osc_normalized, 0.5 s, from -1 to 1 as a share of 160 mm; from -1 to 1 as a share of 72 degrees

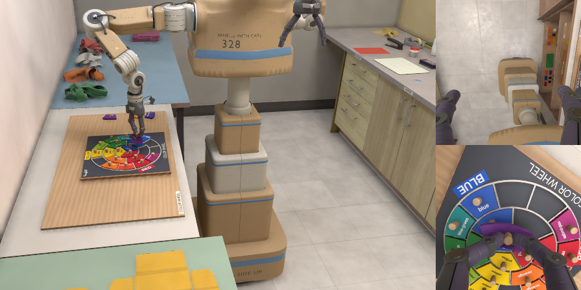R 168 -451 87, -1 -1 -100, 87 49 -1, 6, tips 0 -12 145, 0 11 146. L 396 109 508, 0 0 -100, 0 -100 0, 126, tips 0 75 146, 0 -74 147. Base. Camera 1718 -435 897, -85 17 -49, 18 98 3

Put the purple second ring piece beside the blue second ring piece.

[0.183, 0.136, -0.150, -0.001, -0.003, -0.187, 1.00, 0.000, 0.000, 0.000, 0.000, 0.000, 0.000, -0.003, 0.000, 0.002, 0.000, 0.000, 0.000, -1.00, 0.000, 0.000, 0.000, 0.000, 0.000, 0.000, 0.000, 0.000, 0.000]
